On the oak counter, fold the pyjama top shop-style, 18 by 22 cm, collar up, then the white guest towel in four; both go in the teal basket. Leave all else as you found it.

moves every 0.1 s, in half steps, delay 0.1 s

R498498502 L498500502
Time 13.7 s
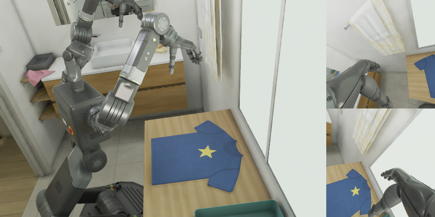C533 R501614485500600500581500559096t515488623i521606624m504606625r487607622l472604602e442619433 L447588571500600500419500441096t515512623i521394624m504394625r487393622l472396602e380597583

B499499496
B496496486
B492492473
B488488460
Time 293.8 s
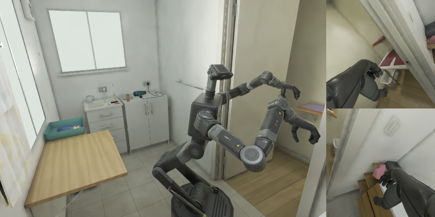C519 R672619447516598493591483462039t515520624i521574625m504574625r487574622l472576609e593622417 L716596541534593485415537537040t515481624i521426626m504426626r487426622l472423609e671596628

L489508494501498503500
L498496499
hold
L497498501
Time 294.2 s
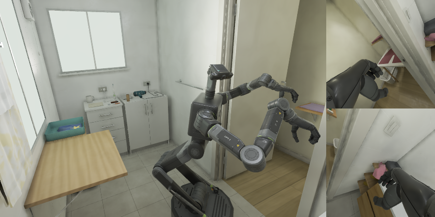C519 R672619447516598493591482462039t515520624i521574625m504574625r487574622l472576609e593622417 L713599539532594487413535536040t515481624i521426626m504426626r487426622l472423609e672595627

B498498501
B492491503
B484481507
B476472511
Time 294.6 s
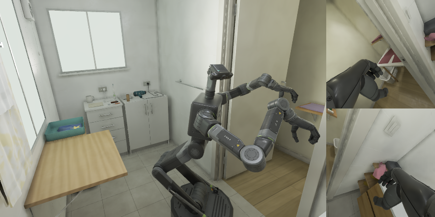C519 R671620447516599493591483463039t515520624i521574625m504574625r487574622l472576609e592622416 L712600540532594487413534535040t515481624i521426626m504426626r487426622l472423609e669595627

B469464513
B464457515
B461453517
B460452518
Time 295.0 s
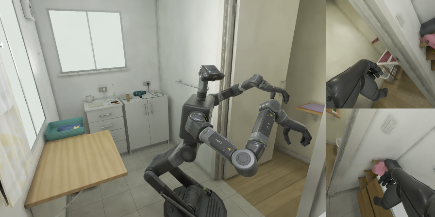C519 R656619442517598494592482466039t515520624i521574625m504574625r487574622l472576609e579622408 L693599536533594488412535532040t515481624i521426626m504426626r487426622l472423609e649595621

B460453517
B462455517
B466460515
B471466512
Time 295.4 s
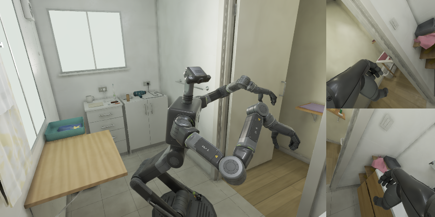C519 R637619435517598495594482471039t515520624i521574625m504574625r487574622l472576609e563622397 L669599530533594490410535527040t515481624i521426626m504426626r487426622l472423609e621595614

B478475509
B487485506
hold
B500501504
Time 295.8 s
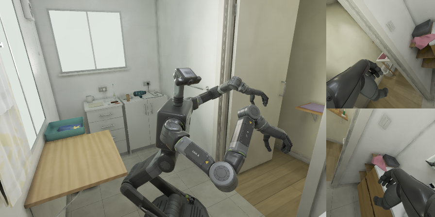C519 R626619430517598496595482474039t515520624i521574625m504574625r487574622l472576609e553622391 L655599526534594491410535525040t515481624i521426626m504426626r487426622l472423609e605595609

B500503510
B499504518
B498506525
B498507531
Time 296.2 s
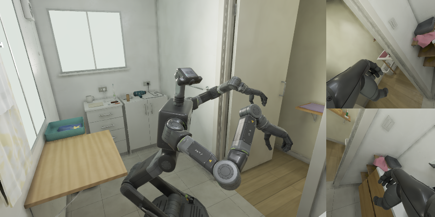C519 R630620435517598496596483477039t515520624i521574625m504574625r487574622l472576609e557622393 L657600532533594492409534522040t515481624i521426626m504426626r487426622l472423609e602595612

B497508538
B497510545
B496512551
B496512556
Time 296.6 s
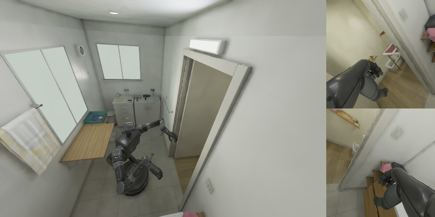C533 R506790394516598493591482462039t515520624i521574625m504574625r487574622l472576609e428792364 L547770486532594487413535536040t515481624i521426626m504426626r487426622l472423609e507765574

B495513562
B495515566
B495516570
B495516574
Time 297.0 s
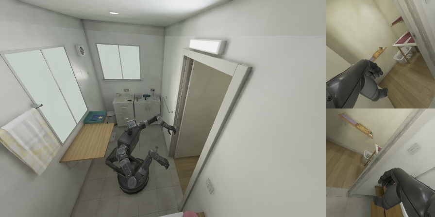C533 R522790421517598496596483479039t515520624i521574625m504574625r487574622l472576609e450792377 L546770519534594493408535520040t515481624i521426626m504426626r487426622l472423609e490765598

B494517577
B493518580
B493518582
B494518584
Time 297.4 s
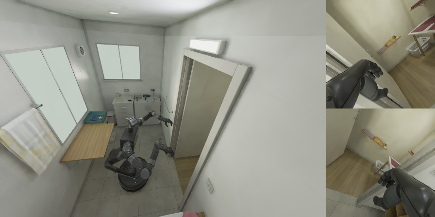C533 R535790458517598500598483502039t515520624i521574625m504574625r487574622l472576609e475792399 L536770559534594501406534498040t515481624i521426626m504426626r487426622l472423609e463765623

B494519584
B493519584
B493518583
B493518583
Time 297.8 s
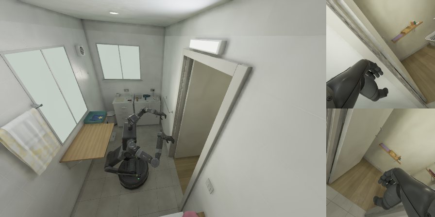C533 R539790502517598505595483527039t515520624i521574625m504574625r487574622l472576609e496792429 L514770599533594510410534475040t515481624i521426626m504426626r487426622l472423609e428765643

B494518582
B494517579
B494517576
B494516572
